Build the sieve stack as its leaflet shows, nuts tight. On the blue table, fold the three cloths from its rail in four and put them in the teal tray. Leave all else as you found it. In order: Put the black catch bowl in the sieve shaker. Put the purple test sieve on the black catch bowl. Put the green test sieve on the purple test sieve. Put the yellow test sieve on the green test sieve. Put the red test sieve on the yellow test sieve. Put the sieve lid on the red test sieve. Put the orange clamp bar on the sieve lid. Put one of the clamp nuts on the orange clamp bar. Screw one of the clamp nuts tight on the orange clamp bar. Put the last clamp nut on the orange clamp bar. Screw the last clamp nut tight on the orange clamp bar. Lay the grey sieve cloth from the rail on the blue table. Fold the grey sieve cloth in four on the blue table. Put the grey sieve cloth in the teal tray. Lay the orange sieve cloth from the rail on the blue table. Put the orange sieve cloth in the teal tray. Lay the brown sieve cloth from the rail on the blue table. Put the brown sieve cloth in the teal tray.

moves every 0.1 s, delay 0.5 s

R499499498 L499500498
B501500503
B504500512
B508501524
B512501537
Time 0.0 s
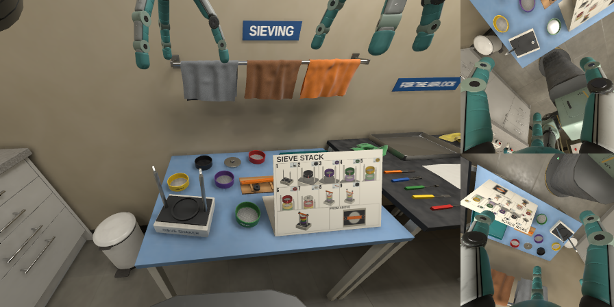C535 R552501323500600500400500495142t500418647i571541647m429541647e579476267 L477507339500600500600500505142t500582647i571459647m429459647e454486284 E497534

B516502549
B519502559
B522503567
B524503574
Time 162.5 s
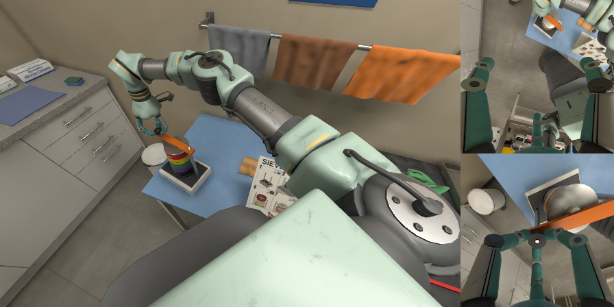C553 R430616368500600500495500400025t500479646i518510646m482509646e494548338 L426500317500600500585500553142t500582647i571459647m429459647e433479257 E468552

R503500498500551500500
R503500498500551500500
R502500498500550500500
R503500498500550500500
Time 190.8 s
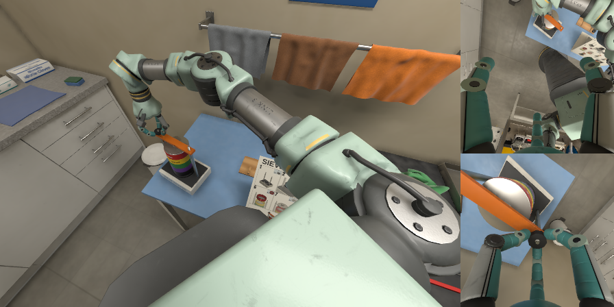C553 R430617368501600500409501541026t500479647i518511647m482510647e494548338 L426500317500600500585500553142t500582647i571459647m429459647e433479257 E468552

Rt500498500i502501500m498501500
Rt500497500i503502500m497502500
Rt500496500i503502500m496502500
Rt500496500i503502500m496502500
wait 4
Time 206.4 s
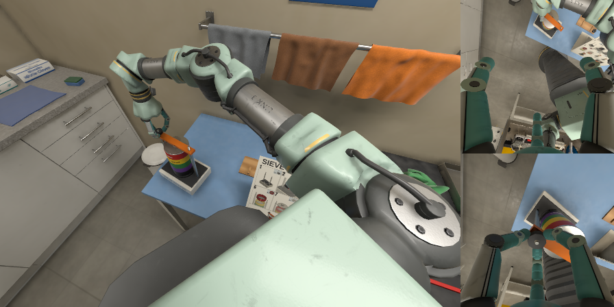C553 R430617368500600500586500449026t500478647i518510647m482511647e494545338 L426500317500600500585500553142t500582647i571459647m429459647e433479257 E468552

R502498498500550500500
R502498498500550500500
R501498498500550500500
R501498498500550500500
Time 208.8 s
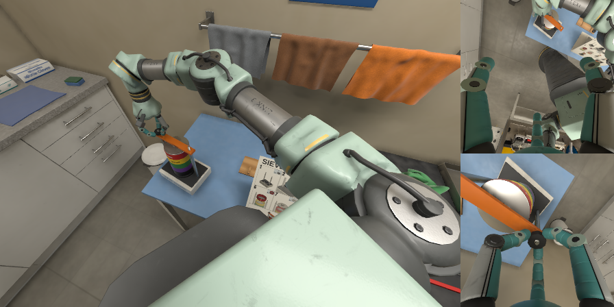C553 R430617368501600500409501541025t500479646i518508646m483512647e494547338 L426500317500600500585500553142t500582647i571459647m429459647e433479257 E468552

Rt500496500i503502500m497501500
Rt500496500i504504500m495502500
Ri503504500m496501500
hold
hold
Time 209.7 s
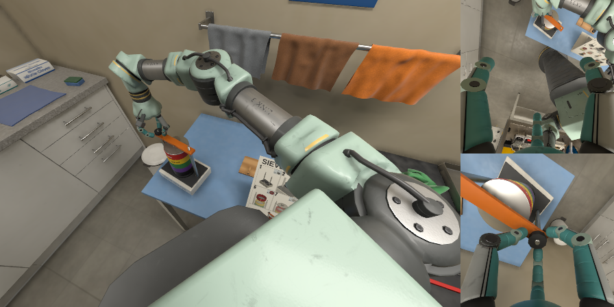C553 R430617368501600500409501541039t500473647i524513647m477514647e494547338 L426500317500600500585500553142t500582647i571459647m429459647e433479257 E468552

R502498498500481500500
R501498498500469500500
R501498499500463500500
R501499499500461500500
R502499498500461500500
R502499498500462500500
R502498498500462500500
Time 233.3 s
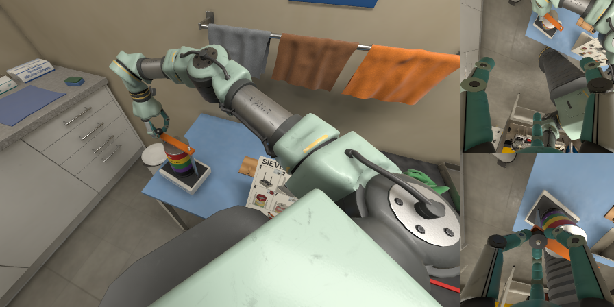C553 R430617368500600499589500454027t500480648i519511649m481511649e493545337 L426500317500600500585500553142t500582647i571459647m429459647e433479257 E468552

hold
hold
R501497498500503500500
R501497498500506500500
R501497498500508500500
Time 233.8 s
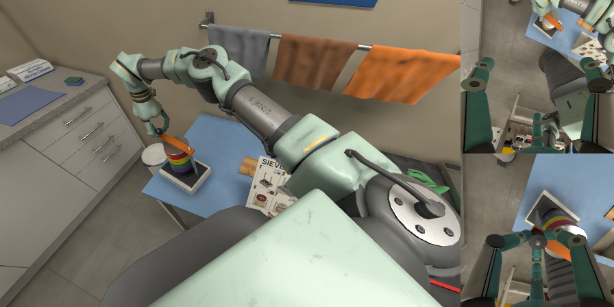C553 R430617368500600499589500454024t500481645i518510647m482510646e493546337 L426500317500600500585500553142t500582647i571459647m429459647e433479257 E468552

R501497498500508500500t500517491i474486484m524488485
R502497498501508501500i473486483m525487485
R502497498501509501500t500518490i471485481m526485483
R502497499500509500500t500521488i468484478m527483480
R502497499500509500500m527483480
R502497499500509500500i467486478
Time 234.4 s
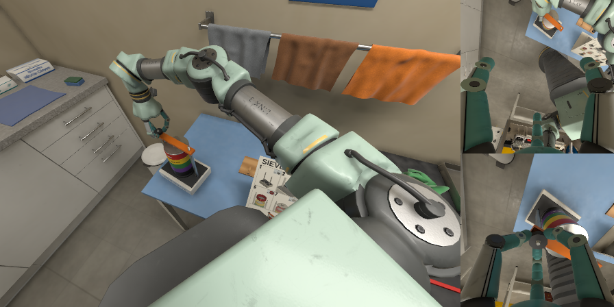C553 R430617368500600499586500449024t500481645i519509647m483511646e493546337 L426500317500600500585500553142t500582647i571459647m429459647e433479257 E468552

R502497499500509500500m526482481
R502497499500509500500
R503497499500509500500i465488478m524480481
R503497499500508500500
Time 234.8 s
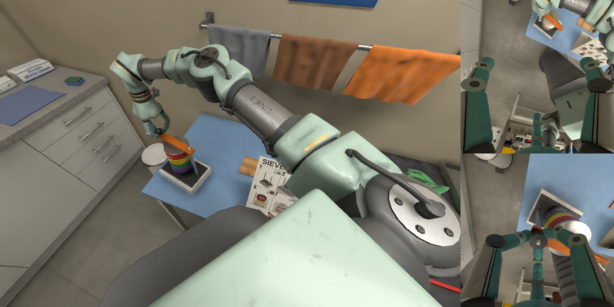C553 R430617368500600499580500440024t500482645i520508646m484512646e493546337 L426500317500600500585500553142t500582647i571459647m429459647e433479257 E468552

R503497499500506501500i464490478m523479482
R503497499500505501500
R503497499500504501500t501521488i462492477m522479482
R503497499500504500500
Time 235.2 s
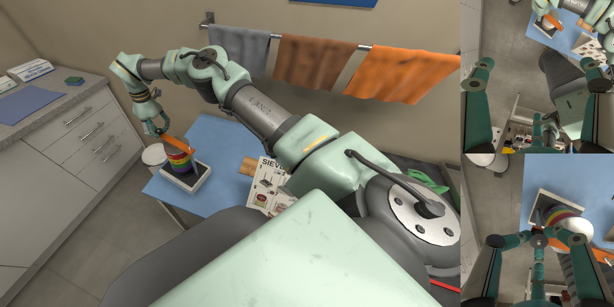C553 R430617368500600499574500433024t500482645i522507647m486513645e493546337 L426500317500600500585500553142t500582647i571459647m429459647e433479257 E468552

R503497499500504500500
R503497499500505500500t501521488i461493477m521478482
hold
R504497499500505500500
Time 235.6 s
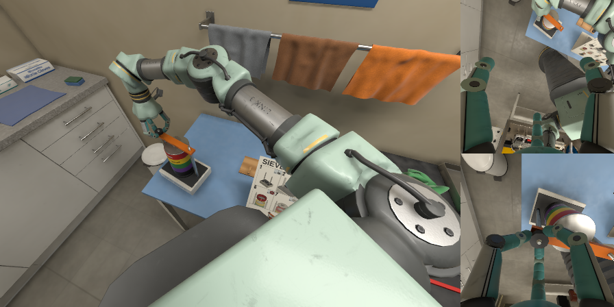C553 R430617368500600500570500428024t500482645i522506647m487512645e494546337 L426500317500600500585500553142t500582647i571459647m429459647e433479257 E468552

R502498498500499500500t501521489i460495477m521476482
Rt501521489
R502498497t501520488m522475481
Rt501520489i461495477
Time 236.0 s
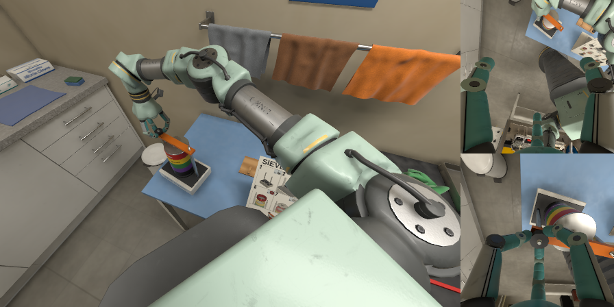C553 R430617368500600500567500426024t500482645i522506647m486512645e493546337 L426500317500600500585500553142t500582647i571459647m429459647e433479257 E468552

Rt501520489
Rt501514493i472496486m517486489
Rt500503499i493499498m504496498
Rt500499500i501500500m500501500
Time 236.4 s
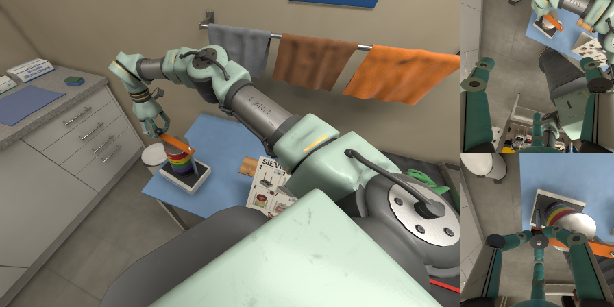C553 R430617368500600500568500427024t500482645i521507647m484512646e493546337 L426500317500600500585500553142t500582647i571459647m429459647e433479257 E468552

Rt500498500i502501500m498501500
Rt500497500i502502500m497502500
Rt500495500i504504500m495502500
Rt500493500i504506499m494502500
Ri502505500
Rt500497501i500504500m496501501
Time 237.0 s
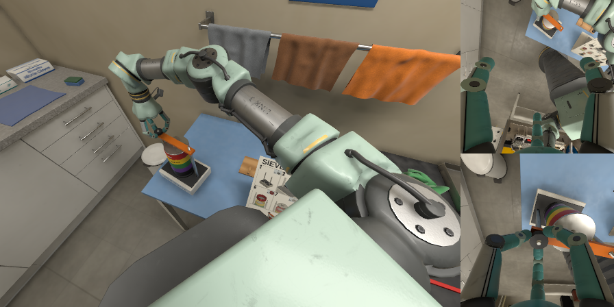C553 R430617368500600500568500427028t500480646i523507647m483512646e493546337 L426500317500600500585500553142t500582647i571459647m429459647e433479257 E468552

hold
Rt500499501
Rm499500500
hold
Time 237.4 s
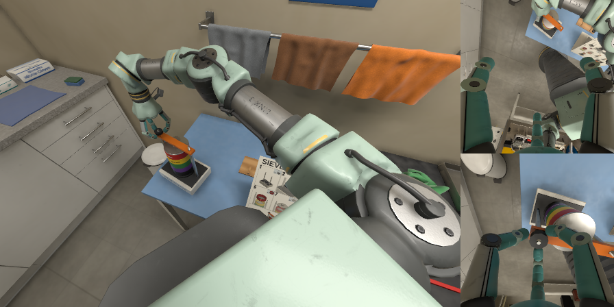C553 R430617368500600500568500426039t500473646i526512646m478514646e493546337 L426500317500600500585500553142t500582647i571459647m429459647e433479257 E468552

hold
R502488498500498500500
R503477498500496500500t500499500i500501500
R511465501500491500500
R523464505500487500500
R538473511500484500500
R549486515500483500500
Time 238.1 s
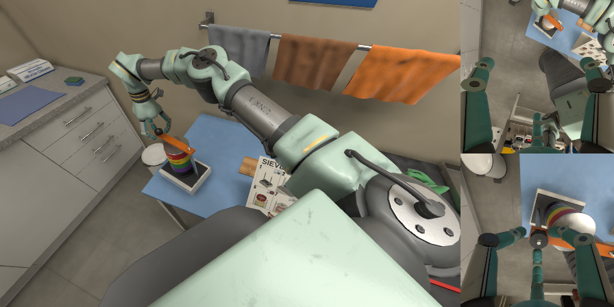C553 R430617368500600500568500427043t500471647i526514647m474515647e493545337 L426500317500600500585500553142t500582647i571459647m429459647e433479257 E468552

R556496518500483500500
R557500518500483500500
R557500518500483500500
R556501517500483500500
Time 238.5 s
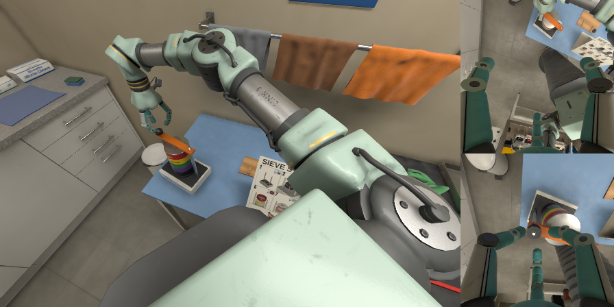C553 R436606370500600500577500436044t500470647i526515647m474515647e500537340 L426500317500600500585500553142t500582647i571459647m429459647e433479257 E468552

R556500516500483500500
R556502514500482500500
R556506508500482499500
R556512501500482499500
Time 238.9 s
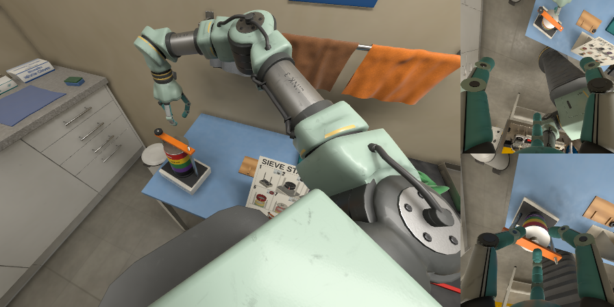C553 R454605376500600500589500454044t500470647i526515647m474515647e518533348 L426500317500600500585500553142t500582647i571459647m429459647e433479257 E468552

R554517492500482499500
R552521487500482500500
R551523483500483500500
R550524482500483500500
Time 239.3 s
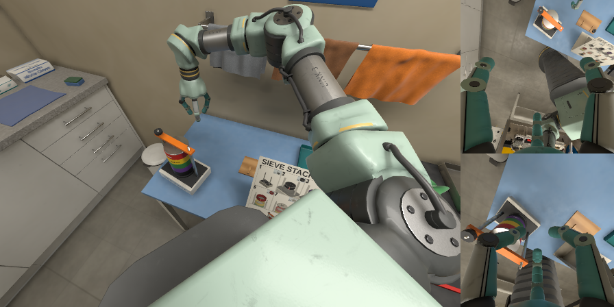C553 R474606382500600500596501474044t500470647i526515647m474515647e537532351 L426500317500600500585500553142t500582647i571459647m429459647e433479257 E468552

R550524482500483500500
R550524483500483500500
R550524483500483499500
R550524482499483499500
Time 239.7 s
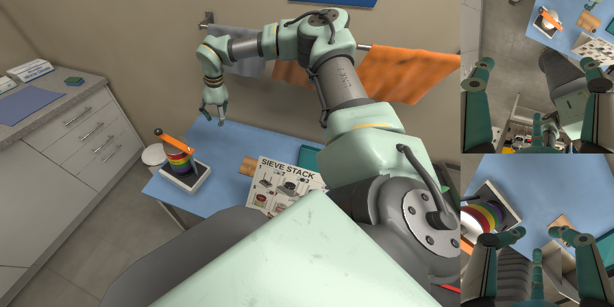C553 R492614379500600501600500495044t500470647i526515647m474515647e555535351 L426500317500600500585500553142t500582647i571459647m429459647e432479257 E468552

R550524482500482499500
R550524482500482500500e544518483
R549525482500483500500e541520482
R548526481500484500500e541523480
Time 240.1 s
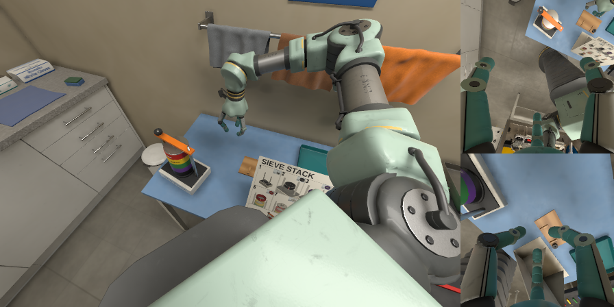C553 R510623374500600501599500516044t500470647i526515647m474515647e572539349 L426500317500600500585500553142t500582647i571459647m429459647e432479257 E468552

R545530480500486500500e536523480
R542533478500489500500
R538537477500491500500
R535538475500492500500e522520483
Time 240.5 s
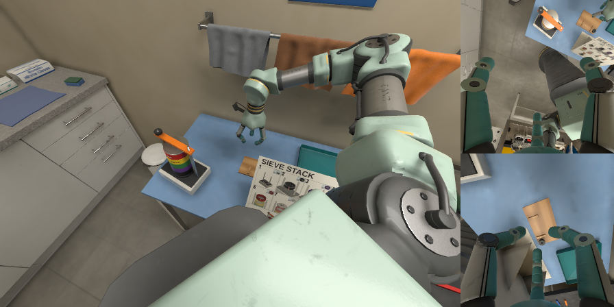C553 R527631368500600501593500536044t500470647i526515647m474515647e587544343 L426500317500600500585500553142t500582647i571459647m429459647e432479257 E468552

R533540475500492500500e518519484
R530541475500493500500
R523540477500495500500
R516537479
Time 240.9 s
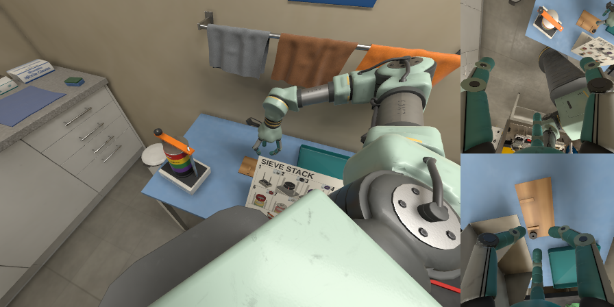C553 R542643361500600500587500550044t500470647i526515647m474515647e599551335 L426500317500600500585500553142t500582647i571459647m429459647e432479257 E468552

R509531483
R504523487
R502512492
hold
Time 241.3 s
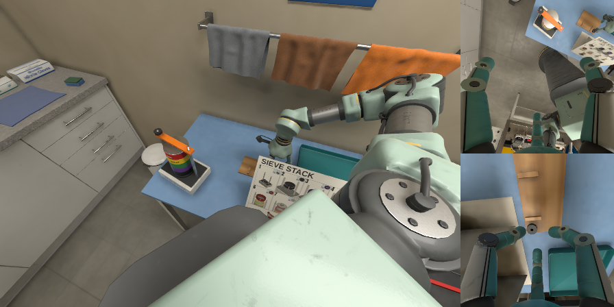C553 R553658353500600500582500557044t500470647i526515647m474515647e605557330 L426500317500600500585500553142t500582647i571459647m429459647e432479257 E468552

R500500498
hold
hold
hold
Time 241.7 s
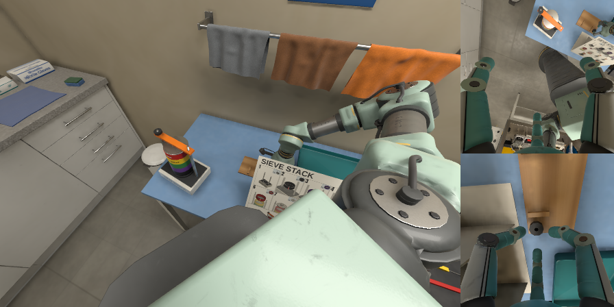C553 R555667349500600500582500558044t500470647i526515647m474515647e604561331 L426500317500600500585500553142t500582647i571459647m429459647e432479257 E468552

hold
R499498499
R498498500
hold
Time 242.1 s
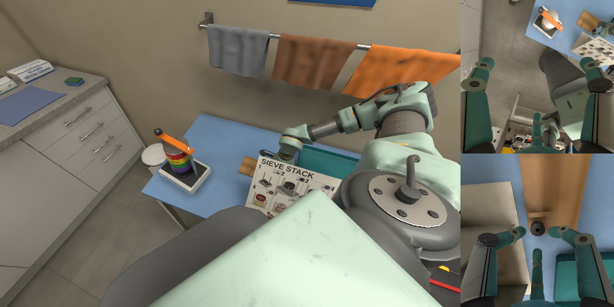C553 R555668349500600500582500558044t500470647i526515647m474515647e604561331 L426500317500600500585500553142t500582647i571459647m429459647e432479257 E468552

R498498499
hold
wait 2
R500501499t500501500i500499500
R500504499
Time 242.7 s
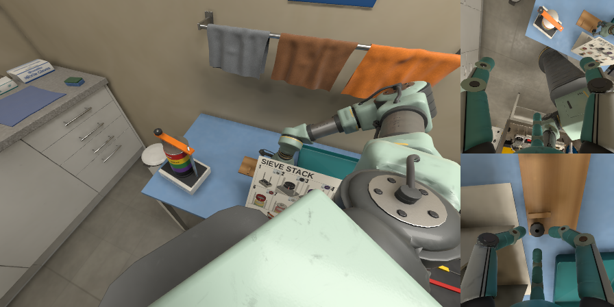C553 R555668349500600500582500558044t500470647i526515647m474515647e604561331 L426500317500600500585500553142t500582647i571459647m429459647e432479257 E468552

R500508498
R500510498i499500500m501499500
R500512497
R500512498
R500512498501500499500
R499510498
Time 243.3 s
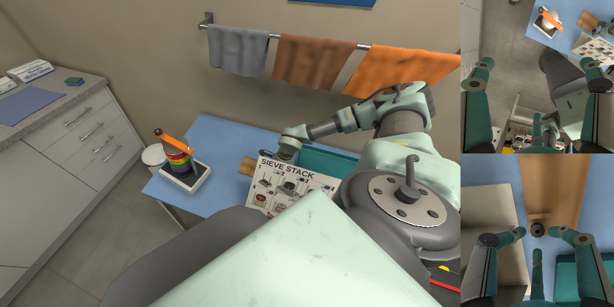C553 R555669349500600500582500558043t500471647i526514647m474515647e603562332 L426500317500600500585500553142t500582647i571459647m429459647e432479257 E468552

R499508498
R500505498500500500500
R500502499
hold
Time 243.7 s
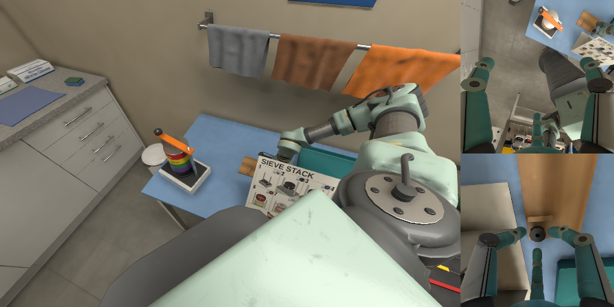C553 R555673348500600500582500557042t500471647i525515647m475514647e601564333 L426500317500600500585500553142t500582647i571459647m429459647e432479257 E468552

hold
hold
Rt500509500i493496500m508496500
Rt500513500i490494500m511494500
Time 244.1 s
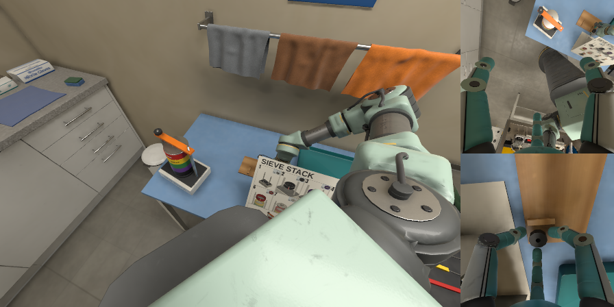C553 R555677348500600500582499558042t500471647i525515647m475514647e600565334 L426500317500600500585500553142t500582647i571459647m429459647e432479257 E468552

Rt500512500i490494500m510494500
Rt500503498i495497498m505497498
Rt500506496i491495495m509495495
Rt500509494i487492492m513493492
Rm512493493
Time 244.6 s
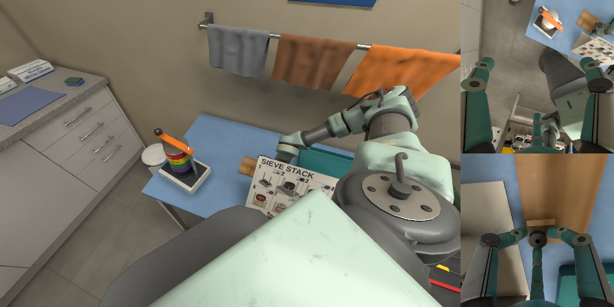C553 R555677349500600500582500558029t500478647i520512647m481511647e600565334 L426500317500600500585500553142t500582647i571459647m429459647e432479257 E468552

Rt500509496i488493494m511494494
hold
hold
R500488499
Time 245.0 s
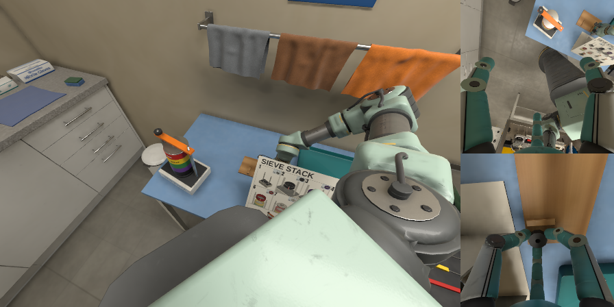C553 R555677349500600500582500558025t500480646i519511647m483510647e600565334 L426500317500600500585500553142t500582647i571459647m429459647e432479257 E468552

R499476500
R497461503
R493452506
R485449512
R479450517
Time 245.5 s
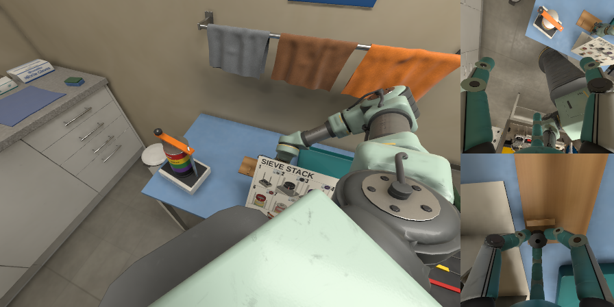C553 R555676348500600500582500558025t500480646i519510646m483510646e600565333 L426500317500600500585500553142t500582647i571459647m429459647e432479257 E468552

R475452520
R473453522
R471454521
R470455520
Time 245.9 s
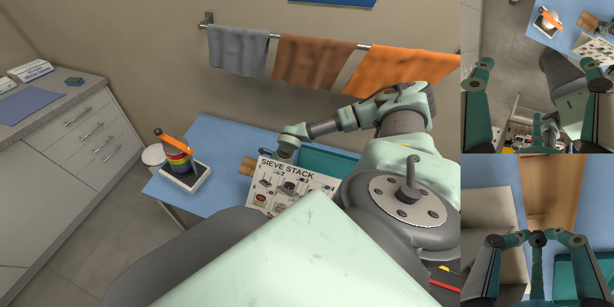C553 R552662351500600501582500558025t500480646i519510646m483510646e604559331 L426500317500600500585500553142t500582647i571459647m429459647e432479257 E468552

R468455517
R465456514
R462457511e471481519
R461458510
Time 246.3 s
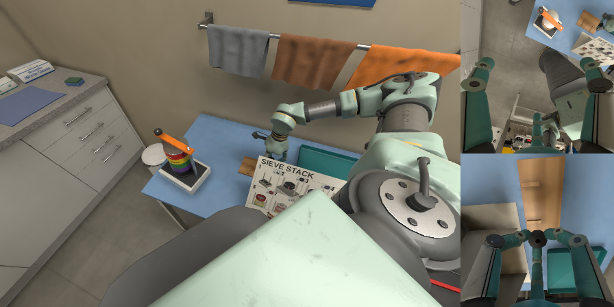C553 R544646359500600500582500558025t500480646i519510646m483510646e602555333 L426500317500600500585500553142t500582647i571459647m429459647e432479257 E468552

R460458509
R460458508
R460458509
R461459508
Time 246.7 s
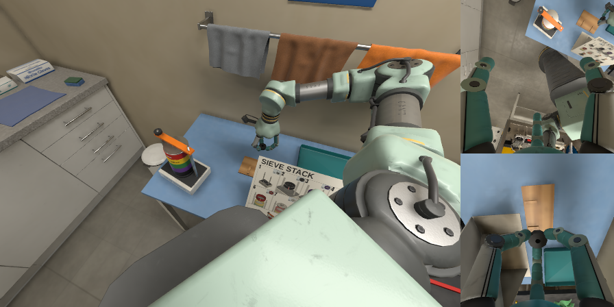C553 R532631364500600500582500558025t500480646i519510646m483510646e594549339 L426500317500600500585500553142t500582647i571459647m429459647e432479257 E468552

R459461505
R457464501
R453472492
R451480483
